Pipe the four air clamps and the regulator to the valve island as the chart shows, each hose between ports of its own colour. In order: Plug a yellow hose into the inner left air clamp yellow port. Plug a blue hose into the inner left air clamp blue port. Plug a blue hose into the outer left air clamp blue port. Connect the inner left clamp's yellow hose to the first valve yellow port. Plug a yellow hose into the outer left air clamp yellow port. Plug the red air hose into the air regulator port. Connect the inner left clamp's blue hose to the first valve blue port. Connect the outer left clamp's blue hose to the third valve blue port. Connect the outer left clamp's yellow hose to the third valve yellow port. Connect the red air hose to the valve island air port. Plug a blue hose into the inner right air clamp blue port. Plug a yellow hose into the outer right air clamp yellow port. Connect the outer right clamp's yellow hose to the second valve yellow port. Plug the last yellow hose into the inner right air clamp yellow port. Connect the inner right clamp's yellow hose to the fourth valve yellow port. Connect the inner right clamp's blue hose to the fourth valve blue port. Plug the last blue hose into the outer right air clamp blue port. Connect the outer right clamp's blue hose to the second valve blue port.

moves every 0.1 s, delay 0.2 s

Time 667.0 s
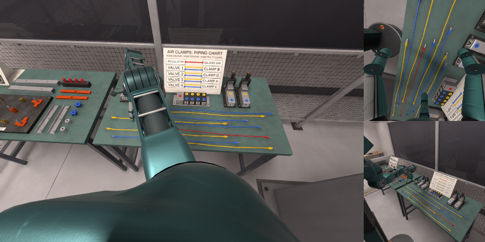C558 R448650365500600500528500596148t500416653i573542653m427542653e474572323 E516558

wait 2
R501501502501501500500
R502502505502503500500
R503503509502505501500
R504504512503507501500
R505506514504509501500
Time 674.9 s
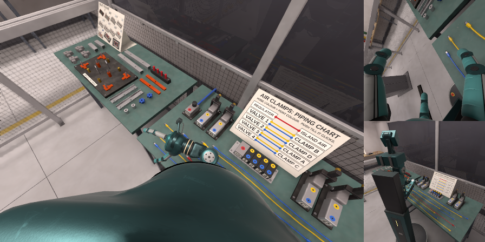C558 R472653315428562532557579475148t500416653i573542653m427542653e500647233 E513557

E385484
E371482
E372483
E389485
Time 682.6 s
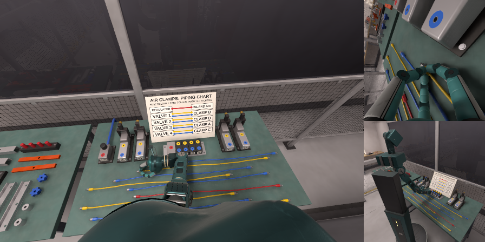C551 R445704324422562492561579506002t500497652i511506652m489506652e497642278 E466551

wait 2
R499500500
R499497500
R499491500i492496496
R500483500t500505497i491495496m507496496
R500479500t500506496i490494495m509495495
R500481499t500507496i489494494m510494495
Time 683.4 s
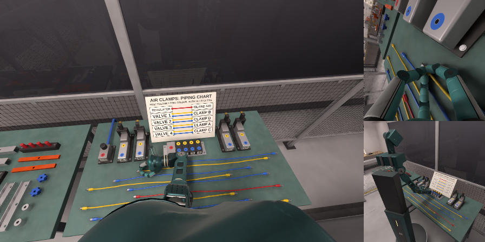C551 R445700324422562492562578506001t500498652i510506652m489506652e496643273 E466551

R500487499t500508496i488493493m511494494
R500494500t500509495m512493493
Ri486492492
R500500500t500510494i485491491m514492492
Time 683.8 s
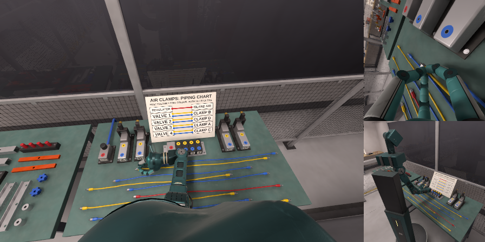C551 R445694324422562492562578507000t500498652i510506652m490506652e496645270 E466551

Rt500511494i484491490m515491491
R497499499t500512493i483490489m516491490
R491499498t500512492i482490488m517490489
R481499498t500513492i481489488m518490488
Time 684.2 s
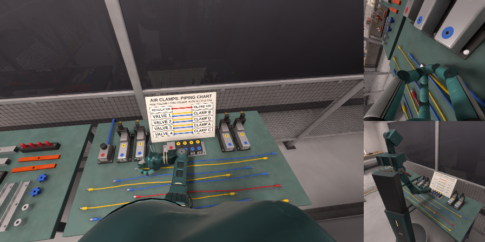C551 R445694324422562492562579506000t500499651i510506652m490506652e496645269 E466551

R471498498t500513491i480489486m519489487
R462497496t500514491i479488486
R455496495i478488485m521488486
R456494497501499498500t500515490i478487484m521488485
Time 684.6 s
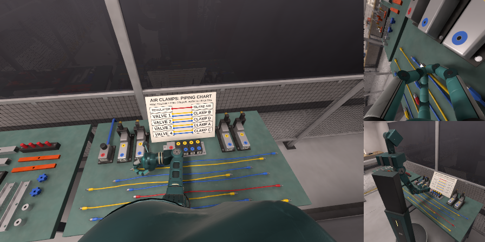C551 R435693323422562492562578506000t500499651i510506652m490506652e492646267 E466551

R464491502503497494500t500516489i477487483m522487484
R476487508506495489500t500517489i476486482m523487483
R489483514509492483500t500517488i475485481m524486482
R499481518511490478500t500518487i474485480m525486481
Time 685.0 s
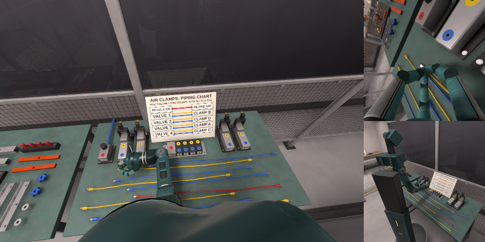C551 R418690323427567491567574511000t500500651i510506652m490506652e486645269 E466551

R506480522513490474500t500519487i473484479m526485480
R510481523513490473500t500519486i472484478m527485479
R510482524513491472500t500520486i472484477m528484478
R510487523514491472500t500521485i471483476m528484477
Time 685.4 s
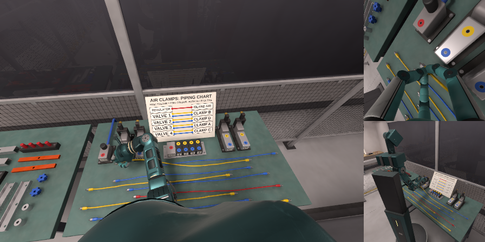C551 R419683331455589497584544532000t500500650i510506652m490506652e480640278 E466551

R510491523514492471500i470483475m529483476
R510495523514492471500t500522484i469482474m530483475
R510499523514492471500t500522483i468482473m531482474
R511503523515492472500t500523483i468481472m531482473
